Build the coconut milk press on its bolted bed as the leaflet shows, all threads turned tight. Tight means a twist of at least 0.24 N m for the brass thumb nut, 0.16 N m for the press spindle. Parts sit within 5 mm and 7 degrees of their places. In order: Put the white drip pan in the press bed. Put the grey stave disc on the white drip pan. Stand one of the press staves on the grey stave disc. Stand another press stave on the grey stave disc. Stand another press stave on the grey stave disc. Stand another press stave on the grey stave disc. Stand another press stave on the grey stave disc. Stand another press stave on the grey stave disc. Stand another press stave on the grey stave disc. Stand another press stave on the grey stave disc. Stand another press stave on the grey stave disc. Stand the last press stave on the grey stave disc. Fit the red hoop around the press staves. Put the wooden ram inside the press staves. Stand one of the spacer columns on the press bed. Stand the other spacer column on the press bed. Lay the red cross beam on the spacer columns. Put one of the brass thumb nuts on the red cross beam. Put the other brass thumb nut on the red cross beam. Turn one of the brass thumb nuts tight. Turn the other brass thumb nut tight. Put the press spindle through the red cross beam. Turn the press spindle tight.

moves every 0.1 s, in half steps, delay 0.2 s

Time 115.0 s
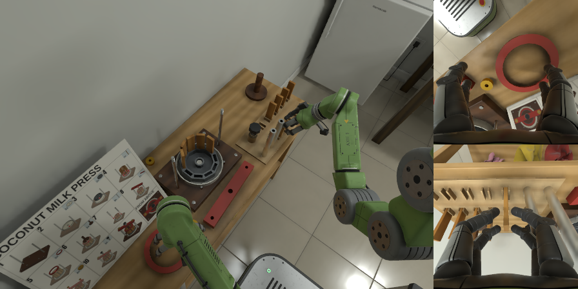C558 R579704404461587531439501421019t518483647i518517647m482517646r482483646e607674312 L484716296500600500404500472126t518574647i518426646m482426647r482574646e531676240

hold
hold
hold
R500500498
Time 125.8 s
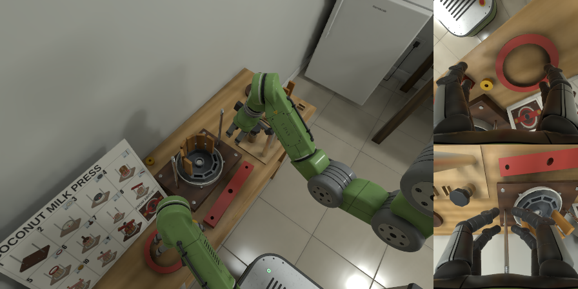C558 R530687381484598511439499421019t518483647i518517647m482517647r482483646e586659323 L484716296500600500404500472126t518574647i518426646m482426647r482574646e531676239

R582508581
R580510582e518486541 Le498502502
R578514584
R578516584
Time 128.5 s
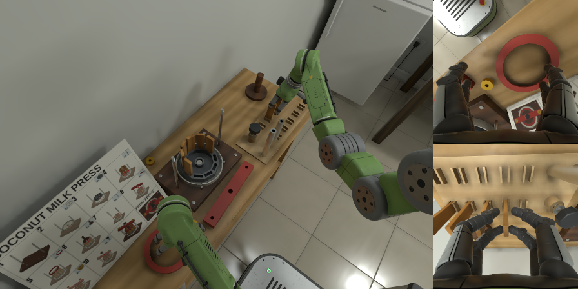C558 R572704427486598510438500421019t518483647i518517647m482511644r482489644e597657346 L484716296500600500404500472126t518574647i518426646m482426647r482574646e531676239

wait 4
R502480498
R499462496
R487454488500504500500
R475458478500506500500
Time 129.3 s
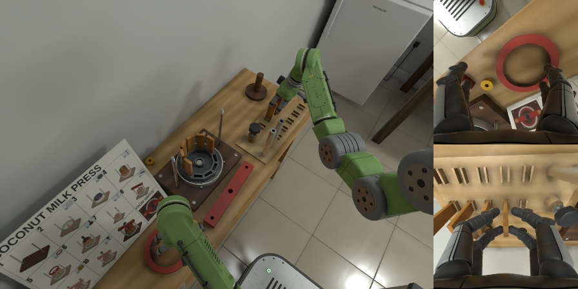C558 R572702427486598511438500421019t518483647i518517647m482510644r482490644e597656346 L484716296500600500404500472126t518574647i518426646m482426647r482574646e531676239

R457448468500512500500
R442436457500518500500
R432428446498522500500
R431430440498526500500
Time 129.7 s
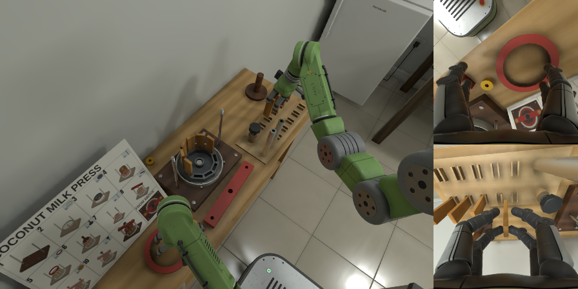C558 R565692422487598512433500425019t518483647i518517647m482510644r482490644e595654345 L484716296500600500404500472126t518574647i518426646m482426647r482574646e531676239

R431440432498526500500
R430452424498528500500
R428472417498528500500e475488456 Le498502500
R427492413498528500500e478496451 Le498504502
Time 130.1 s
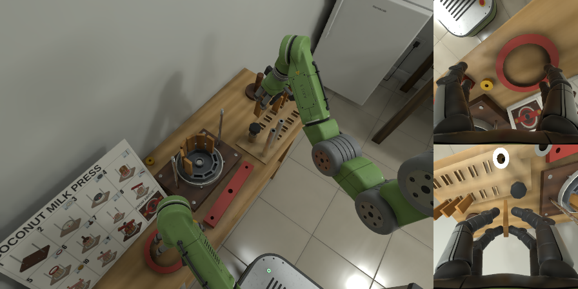C558 R551679410489598514421500439019t518483647i518517647m482510644r482490644e589651339 L484716296500600500404500472126t518574647i518426646m482426647r482574646e531676239

R427510411498528500500e480504451
R425516413498526500500e479510457
R424520417498524500500e474512464
R423522420500524500500e470516471
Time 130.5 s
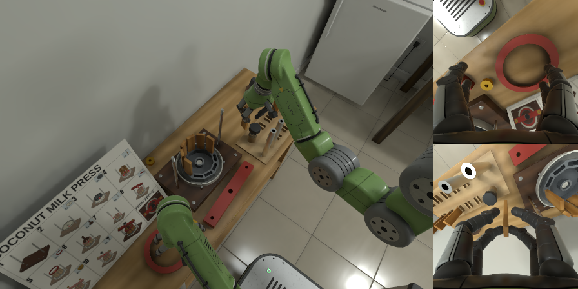C558 R536678392492598516410500456019t518483647i518517647m482510644r482490644e585651329 L484716296500600500404500472126t518574647i518426646m482426647r482574646e531677239

R423524422500520500500e468516474
R426522425498514500500e471512477
R436520435 Le498494500
R449518451498502502500
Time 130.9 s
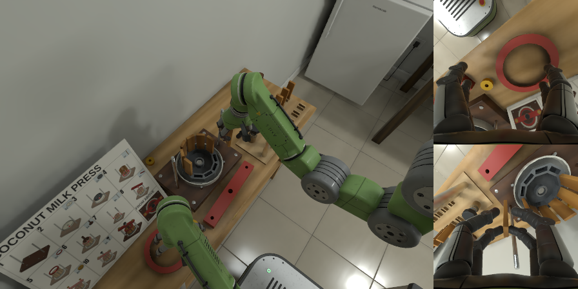C558 R521683376495598517404500471019t518483647i518517647m482510644r482490644e579654322 L484716296500600500404500472126t518574647i518426646m482426647r482574646e531677240

R472520471
R489522488
R499514496
hold
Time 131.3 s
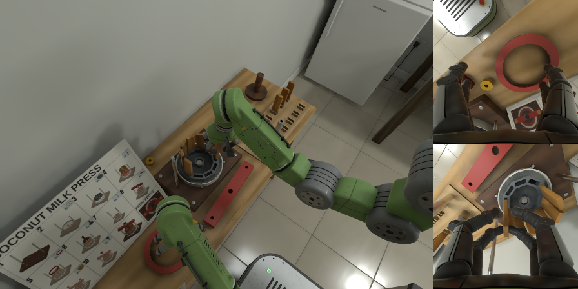C558 R511687367495599516404500473019t518483647i518517647m482510644r482490644e575655319 L484716296500600500404500472126t518574647i518426646m482426647r482574646e531677239

hold
hold
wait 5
R502500502
hold
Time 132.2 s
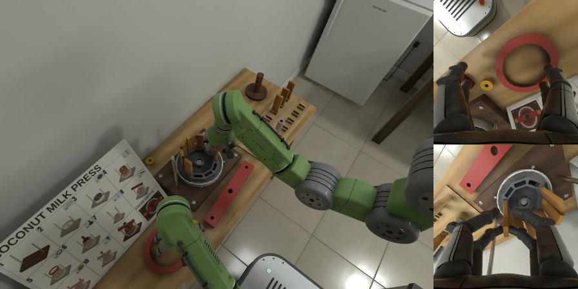C558 R511689367495599516404499473019t518483647i518517647m482510644r482490644e575657319 L484716296500600500404500472126t518574647i518426646m482426647r482574646e531677239

hold
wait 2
R504500499502500500500
R504504499
R502508500
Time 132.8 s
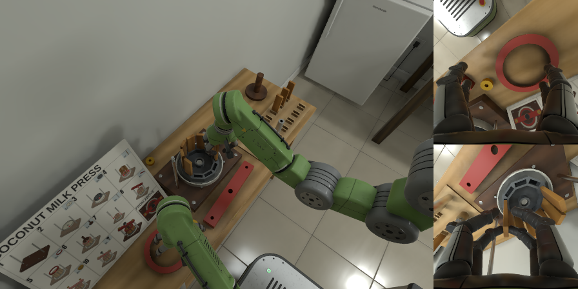C558 R511689367495599516404499473019t518483647i518517647m482510644r482490644e575657319 L484716296500600500404500472126t518574647i518426646m482426647r482574646e531677239

R502510498
R502512498
R502512498
R502510500
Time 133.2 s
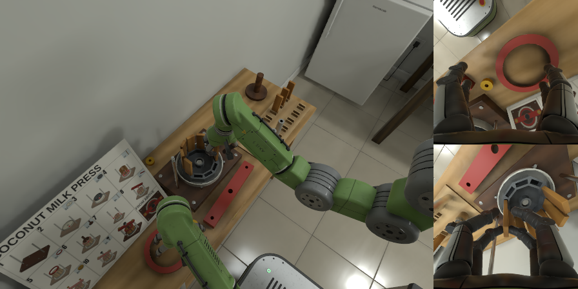C558 R512691367495598517404500473019t518483647i518517647m482510644r482490644e575658318 L484716296500600500404500472126t518574647i518426646m482426647r482574646e531677239

R502510500
R502510500
R502510498
R502510498
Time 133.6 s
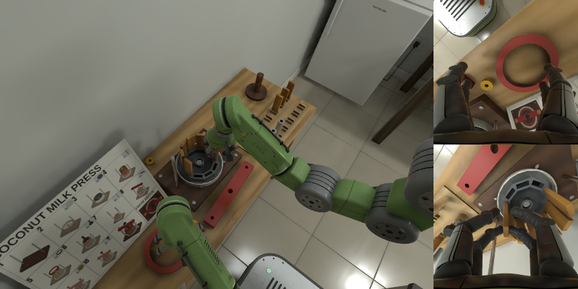C558 R512694367495598517404500473019t518483647i518517647m482510644r482490644e576659318 L484716296500600500404500472126t518574647i518426646m482426647r482574646e531677239

R502510498
R502508500
R502506500
hold
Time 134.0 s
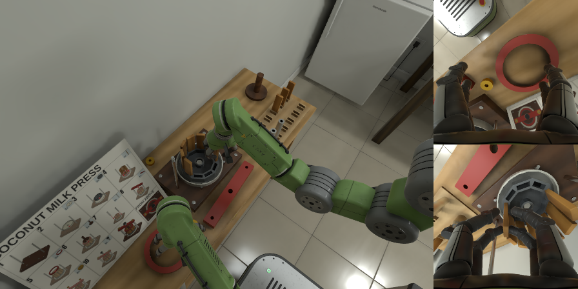C558 R512696367495598517404500473019t518483647i518517647m482510644r482490644e576661318 L484716296500600500404500472126t518574647i518426646m482426647r482574646e531677239

hold
Rm500508500r500492500
Rm500507498r500493498
Rm500508498r500492498
Rm500509500r500491500
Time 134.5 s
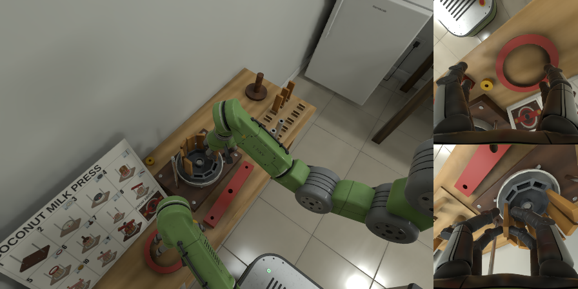C558 R512696367495598517404500473019t518483647i518517647m482513643r482487643e576661318 L484716296500600500404500472126t518574647i518426646m482426647r482574646e531677239

Rm500505503r500495503
Rm500500503r500500503
Rm500498503r500502503
hold
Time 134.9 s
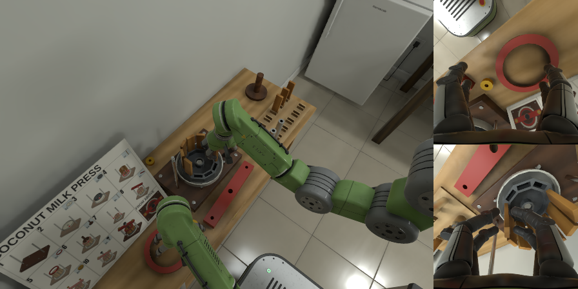C558 R512697367495598517404500473019t518483647i518517647m482521644r482478644e576661318 L484716296500600500404500472126t518574647i518426646m482426647r482574646e531677239

hold
hold
R502478500m500498501r500501501
R504454501500498500500t500503499i500496498m500497499r500503499
R517436513500494500500t500501500i500500499m500498500r500502500
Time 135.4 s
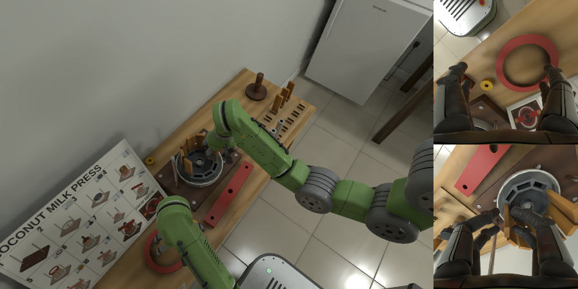C558 R512697367495598517404500473019t518483647i518517647m482519646r482481646e576661318 L484716296500600500404500472126t518574647i518426646m482426647r482574646e531677239

R532434528500490500500i500501500
R553446549500488500500i500502501
R568464566500486498500t500499500
R579484576500484498500
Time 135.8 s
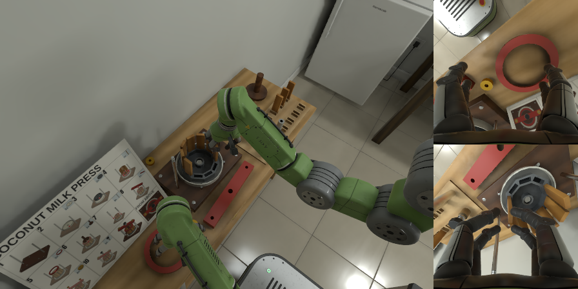C558 R515685370494598517405499469016t518484646i518516646m482517646r482482646e576656320 L484716296500600500404500472126t518574647i518426646m482426647r482574646e531677239

R579496578500484500500
R581508576502484500500
R580512574502482498500
R580516574502482498500
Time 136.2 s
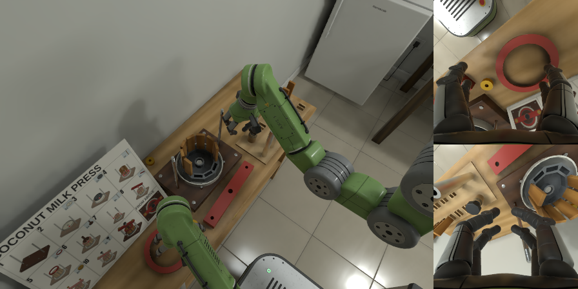C558 R531681387492599515410499457019t518483647i518517647m482517646r482483646e584653326 L484716296500600500404500472126t518574647i518426646m482426647r482574646e531677239

R580518574502482500500
R582520571502482500500
R582520571500482500500
R581518569500482500500
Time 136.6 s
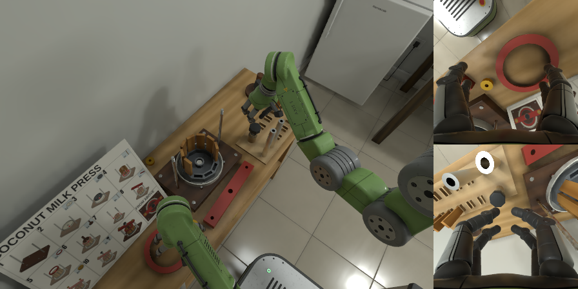C558 R546685401491599514415500447019t518483647i518517647m482517646r482483646e588653331 L484716296500600500404500472126t518574647i518426646m482426647r482574646e531677239

R584512571502482500500
R582508571502482500500
R580502574502482500500
R575504579502484500500
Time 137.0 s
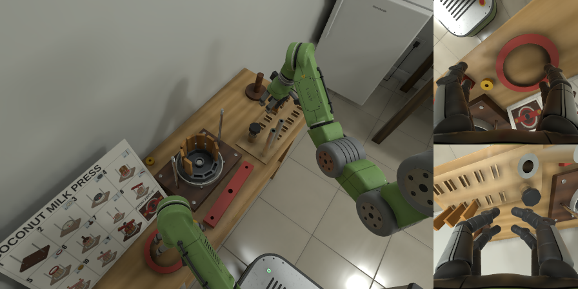C558 R562689417489599512423499436019t518483647i518517647m482517646r482483646e593652340 L484716296500600500404500472126t518574647i518426646m482426647r482574646e531677239

R570510582502484500500
R563522581504484499500
R558534576504486499500
R544542558502490500500
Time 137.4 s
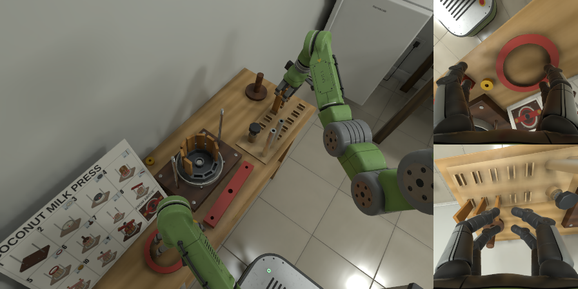C558 R578691434487599510432499427019t518483647i518517647m482517646r482483646e598647353 L484716296500600500404500472126t518574647i518426646m482426647r482574646e531677239

R528544539502494500500
R514540518504496499500
R503532504
R497518496
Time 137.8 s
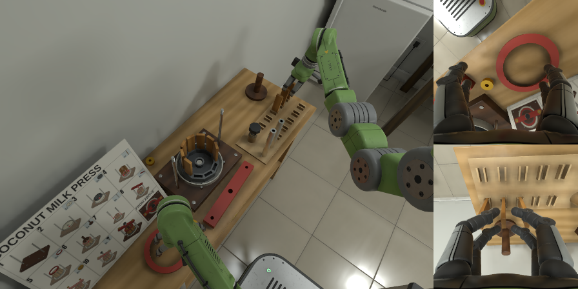C558 R588699447486599509438498421019t518483647i518517647m482517646r482483646e602643364 L484716296500600500404500472126t518574647i518426646m482426647r482574646e531677239

hold
R499498496
hold
Rm500491500r500509500
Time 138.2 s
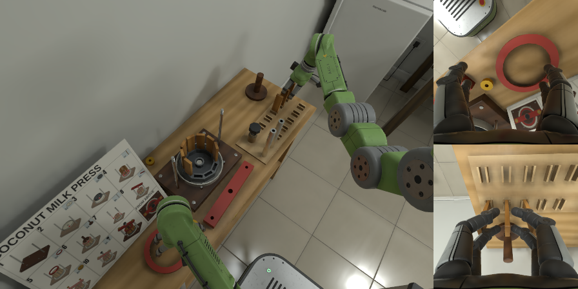C558 R588704448486599510439500421019t518483647i518517647m482517646r482483646e602644364 L484716296500600500404500472126t518574647i518426646m482426647r482574646e531677239

Rm500483493r500517493
Rm500483493r500517493
Rm500484492r500516492
Rm500484492r500516492
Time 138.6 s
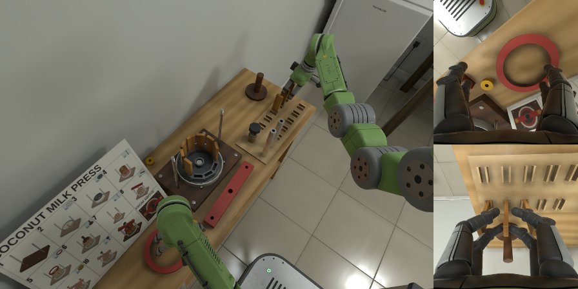C558 R588704448486598511439500421019t518483647i518517647m482511646r482489646e602645364 L484716296500600500404500472126t518574647i518426646m482426647r482574646e531677239

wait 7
R499496496
hold
hold
hold
R501476496
R499452496e498476502 Le498502502
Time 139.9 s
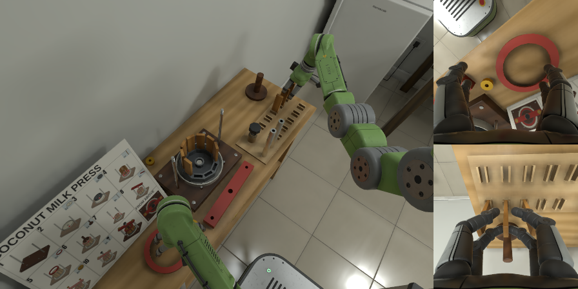C558 R588704448486598511439500421018t518483646i518517647m482510645r482490645e602645364 L484716296500600500404500472126t518574647i518426646m482426647r482574646e531677239

R495424497
R491408494
R480398490
R468398482
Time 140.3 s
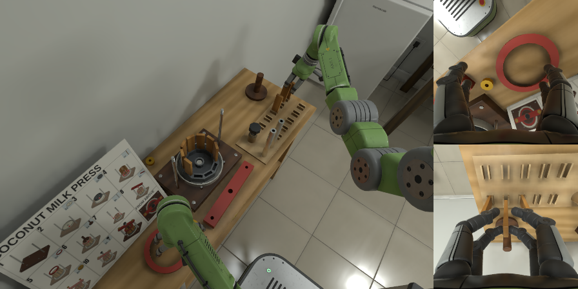C558 R587691447486598511439500421018t518483646i518517647m482510645r482490645e602639364 L484716296500600500404500472126t518574647i518426646m482426647r482574646e531677239

R451410467498496500500
R441426449498492500500
R434450428498488500500
R438472413498484500500
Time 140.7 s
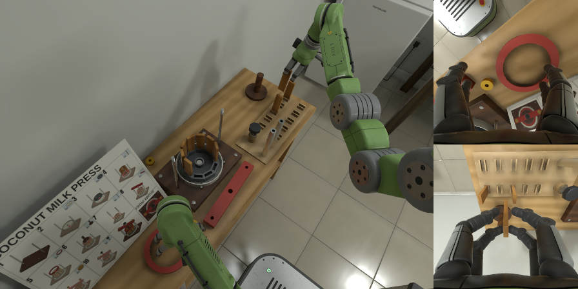C558 R580674443486598511440500420018t518483646i518517647m482510645r482490645e599634363 L484716296500600500404500472126t518574647i518426646m482426647r482574646e531677239

R442490404498482500500
R447502400498480498500e484516430 Le498502502
R449510398498480498500e487518427
R449512398498480500500e492520428
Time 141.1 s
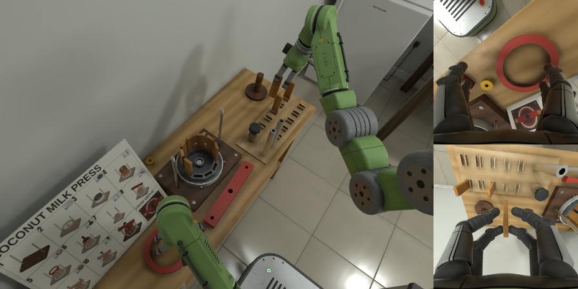C558 R567669425485598510449501414018t518483646i518517647m482510645r482490645e595636352 L484716296500600500404500472126t518574647i518426646m482426647r482574646e531677239

R449516398498478500500e494522432
R447518398496478501500e493526436
R445518401496478499500e493528444
R444518403498478498500e492530449 Le498496498
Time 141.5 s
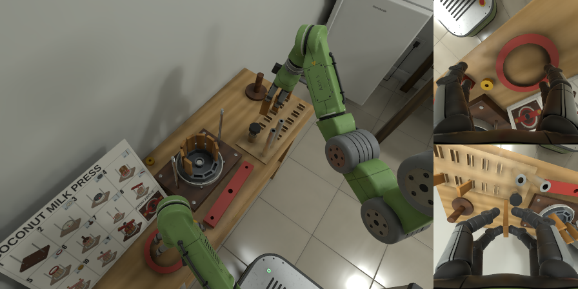C558 R557672405484598508462501407018t518483646i518517647m482510645r482490645e593640336 L484716296500600500404500472126t518574647i518426646m482426647r482574646e531677240

R440520406498478500500e492530453
R434520407498478500500
R431520410498480500500
R428516417498480500500
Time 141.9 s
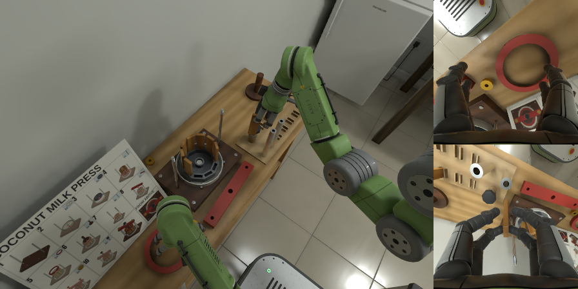C558 R545676385483598505476501403018t518483646i518517647m482510645r482490645e592646324 L484716296500600500404500472126t518574647i518426646m482426647r482574646e531677240

R423518422498482500500
R418518427498482500500
R413518432498484500500
R410516439498488502500
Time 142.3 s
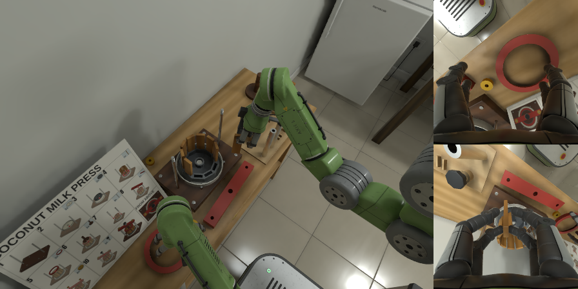C558 R530679368484599503490501401018t518483646i518517647m482510645r482490645e590651318 L484716296500600500404500472126t518574647i518426646m482426647r482574646e531677240

R407516445e453506501
R407516453500498502500
R420514465
R438512478
